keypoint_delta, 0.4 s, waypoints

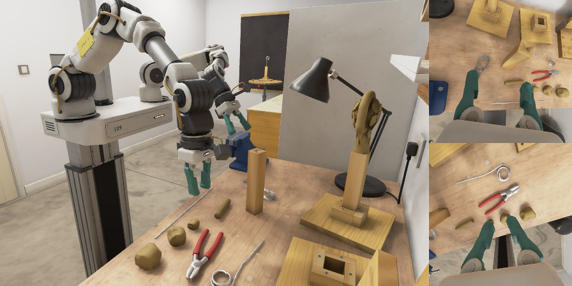R -32 275 519, 4 100 -4, -60 -1 -80, 22. L 81 229 816, 45 79 -42, -64 -4 -77, 72. Camera 466, 0 32 95, 100 0 0

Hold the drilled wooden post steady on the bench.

R542606453513500488508500492 L472618483532412448549406433
